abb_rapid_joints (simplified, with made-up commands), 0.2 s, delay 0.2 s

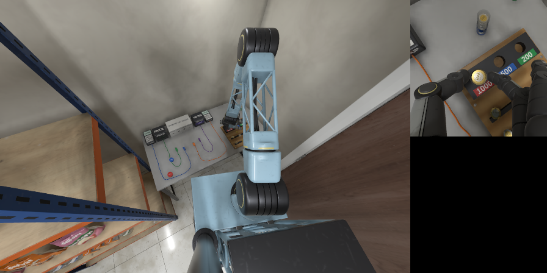R joints 8 55 1 123 18 -28 83, 680 -110 881, 47 -19 -86, -32 -95 3, 31, tips 0 -28 175, 30 104 173, 0 26 177, -30 104 173. Torso joints 690. Base. Camera 8 193 1827, 52 -7 -85, -14 -99 0
MoveAbsJ [7.6,55.3,1.1,122.7,17.9,-28.5,83.1], v10, fine, tool0;
g_MoveTo 30.7;
Set_thumb [0.0,-28.4,175.4];
Set_index [30.3,104.0,172.8];
Set_middle [0.0,25.7,177.3];
Set_ring [-30.3,104.0,172.8];
Set_torso [690.3];
Set_base [0.0,0.0,0.0];

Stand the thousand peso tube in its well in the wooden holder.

MoveAbsJ [8.7,53.2,1.0,121.1,16.3,-25.0,81.4], v150, fine, tool0;
g_MoveTo 44.5;
Set_thumb [0.0,-35.4,175.4];
Set_index [30.3,111.4,168.0];
Set_middle [0.0,33.2,177.6];
Set_ring [-30.3,111.4,168.0];
Set_base [0.1,0.0,0.0];
